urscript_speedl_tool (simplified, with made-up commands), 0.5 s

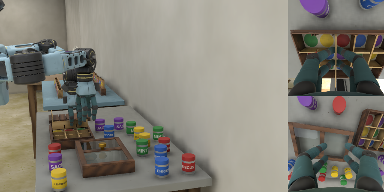R -221 341 1373, 0 100 0, -41 0 91, 41, tips 19 -29 131, 19 29 131, -19 29 131, -19 -29 131. L -314 435 1627, 0 100 1, 26 1 -96, 0, tips 19 6 130, 19 -8 130, -19 -8 131, -19 6 130. Base. Camera 502, 0 19 98, 100 1 0

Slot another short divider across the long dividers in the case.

right: speedl(in_tool([0.000, 0.000, 0.000, 0.00, 0.00, 0.00]), a=5)
right: rq_move(160)
right: set_thumb([0.000, 0.000, 0.000])
right: set_index([0.000, 0.000, 0.000])
right: set_middle([0.000, 0.000, 0.000])
right: set_ring([0.000, 0.000, 0.000])
left: speedl(in_tool([0.000, 0.001, 0.024, 0.00, 0.00, 0.00]), a=5)
left: rq_move(255)
left: set_thumb([0.000, 0.000, 0.000])
left: set_index([0.000, 0.000, 0.000])
left: set_middle([0.000, 0.000, 0.000])
left: set_ring([0.000, 0.000, 0.000])
set_base([0.000, 0.000, 0.000])
